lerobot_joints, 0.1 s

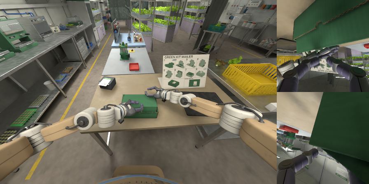R joints 60 21 -85 56 -4 7 -37, 632 -73 95, 64 66 -38, -76 62 -21, 17, tips 0 -17 146, 0 16 146. L joints 43 25 -67 115 -18 -55 -25, 450 -5 156, 67 -55 -50, 64 77 0, 13, tips 0 15 146, 0 -14 147. Torso joints 525. Base. Head 0 44. Camera 102 0 598, 72 0 -70, 0 -100 0
{"right_j1.pos": 60.4, "right_j2.pos": 21.0, "right_j3.pos": -85.5, "right_j4.pos": 55.8, "right_j5.pos": -3.9, "right_j6.pos": 6.6, "right_j7.pos": -37.2, "right_grip.pos": 13, "right_thumb_x.pos": 0.0, "right_thumb_y.pos": -17.2, "right_thumb_z.pos": 145.8, "right_index_x.pos": 0.0, "right_index_y.pos": 16.0, "right_index_z.pos": 146.1, "left_j1.pos": 43.1, "left_j2.pos": 25.2, "left_j3.pos": -67.3, "left_j4.pos": 115.0, "left_j5.pos": -18.1, "left_j6.pos": -54.5, "left_j7.pos": -25.5, "left_grip.pos": 10, "left_thumb_x.pos": 0.0, "left_thumb_y.pos": 15.2, "left_thumb_z.pos": 146.0, "left_index_x.pos": 0.0, "left_index_y.pos": -14.3, "left_index_z.pos": 146.8, "t1.pos": 524.7, "forward.pos": 0.0, "left.pos": 0.0, "turn_left.pos": 0.0, "pan.pos": 0.0, "tilt.pos": 44.1}

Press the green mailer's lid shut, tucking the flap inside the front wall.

{"right_j1.pos": 60.6, "right_j2.pos": 21.8, "right_j3.pos": -85.6, "right_j4.pos": 57.3, "right_j5.pos": -3.8, "right_j6.pos": 6.1, "right_j7.pos": -37.5, "right_grip.pos": 16, "right_thumb_x.pos": 0.0, "right_thumb_y.pos": -17.7, "right_thumb_z.pos": 145.8, "right_index_x.pos": 0.0, "right_index_y.pos": 19.1, "right_index_z.pos": 146.7, "left_j1.pos": 41.7, "left_j2.pos": 25.1, "left_j3.pos": -69.9, "left_j4.pos": 110.3, "left_j5.pos": -11.1, "left_j6.pos": -50.2, "left_j7.pos": -31.2, "left_grip.pos": 11, "left_thumb_x.pos": 0.0, "left_thumb_y.pos": 15.3, "left_thumb_z.pos": 146.7, "left_index_x.pos": 0.0, "left_index_y.pos": -13.7, "left_index_z.pos": 146.6, "t1.pos": 524.6, "forward.pos": 0.0, "left.pos": 0.0, "turn_left.pos": 0.0, "pan.pos": -0.1, "tilt.pos": 44.0}
